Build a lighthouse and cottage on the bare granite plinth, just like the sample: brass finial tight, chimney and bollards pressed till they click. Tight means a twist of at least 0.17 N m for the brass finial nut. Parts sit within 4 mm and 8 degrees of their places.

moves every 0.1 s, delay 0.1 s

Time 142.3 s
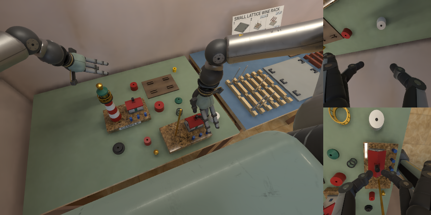C557 R542650336500600492549493413018t500481645i523603629m500517647r477603629e606545326 L411627389506582557400504504062t500540645i523402633m500461647r477405635e382552278 E479557

hold
R500499499
hold
Rt500504500m500496500
Rt500506500m500495500
R500498499m500495500
Rt500506500m500494500
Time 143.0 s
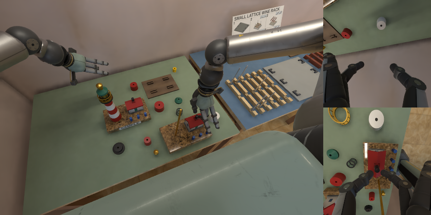C557 R542650336500600492549493413012t500484645i523602629m500514647r477602630e606545326 L411627389506582557400504504062t500540645i523402633m500461647r477405635e382552278 E479557

Rt500506500m500494500
Rt500506500m500494500
Rt500506500m500494500
Rt500503499m500496499
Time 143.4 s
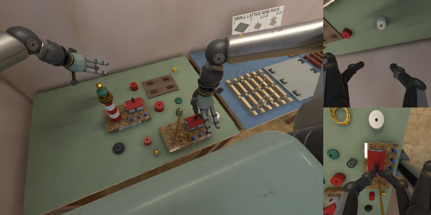C557 R542649336500600492549493413000t500490645i523602629m500508647r477602630e606544326 L411627389506582557400504504062t500540645i523402633m500461647r477405635e382552278 E479557

Rt500507497i500498501m500490495r500499501
R500500499t500508496i500494505m500488494r500494505
R500501499t500504498i500494505m500494497r500493506
R500501498t500504499i500494505
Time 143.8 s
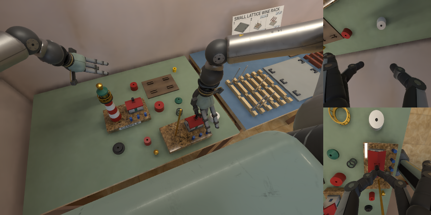C557 R542650337500600492549493413000t500492645i523598633m500506646r477598633e606545326 L411627389506582557400504504062t500540645i523402633m500461647r477405635e382552278 E479557

R499502498t500503499i500494505m500495498
R499503499i500496503r500499501
R500505499i500498501m500495498
R500508499i500502499
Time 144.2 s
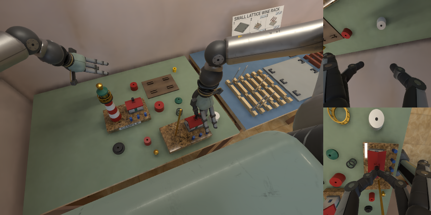C557 R542651337500600492549493413000t500492645i523592638m500506646r477595635e605545327 L411627389506582557400504504062t500540645i523402633m500461647r477405635e382552278 E479557

R500510499
R500510500t500507496m500490496r500501499
R500507500t500511494i500502498m500483493r500499501
R501502500500500500500t500512494i500499501m500481492r500497502
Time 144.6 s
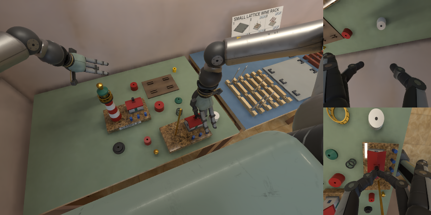C557 R542652337501600492549493413000t500493644i523593637m500506645r477595636e605546328 L411627389506582557400504504062t500540645i523402633m500461647r477405635e383552280 E479557

R501498500i500498502r500496503
R500495499t500512495i500498501m500480492r500496503
R500494498m500481491r500496503
R500495498i500498501r500497502
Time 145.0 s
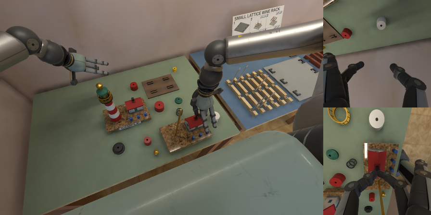C557 R542650336501600492549493413000t500493645i523589640m500505646r477591639e605545326 L411627389506582557400504504062t500540645i523402633m500461647r477405635e382552278 E479557

Ri500495503m500481490
Ri500494503
Ri500495503
R499497499t500509495i500499501m500485492r500503498
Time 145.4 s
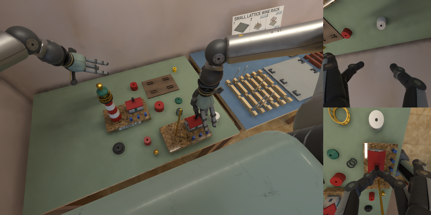C557 R542650336501600492549493413000t500493645i523584642m500505646r477587641e606545326 L411627389506582557400504504062t500540645i523402633m500461647r477405635e382552278 E479557

R499491499t500491500i500508495m500505499r500508494
R494489502499501502500t500472502i500515489m500531502r500514489
R484492508498504505500t500460500i500515489m500540501e494495504
R473499516495506510500t500465500i500511491m500537501r500511491
